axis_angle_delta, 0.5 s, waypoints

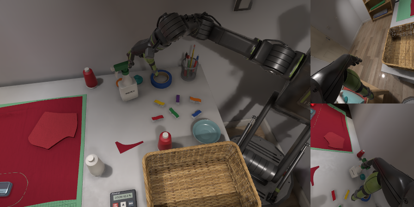R 377 -600 294, 1 2 -100, 12 -99 -2, 94, tips 15 -8 124, 23 101 126, 6 101 126, -10 40 66, -22 39 60. L 419 29 326, 0 0 -100, -100 0 0, 96, tips 15 12 123, 21 -106 124, 4 -106 125, -13 -107 122, -28 -104 102. Camera 805 -218 864, -46 -36 -81, -60 80 -1

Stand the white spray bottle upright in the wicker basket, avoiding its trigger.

right position: -1.5 -6.6 -0.8; rotation: 0.00 0.01 -1.00 21.5; gripper: 9.4; thumb: 0.0 0.0 0.0; index: 0.0 0.0 0.0; middle: 0.0 0.1 0.0; ring: 0.0 0.0 0.0; little: 0.0 0.0 0.0
left position: 0.1 2.3 0.0; rotation: 0.69 0.72 -0.10 0.1
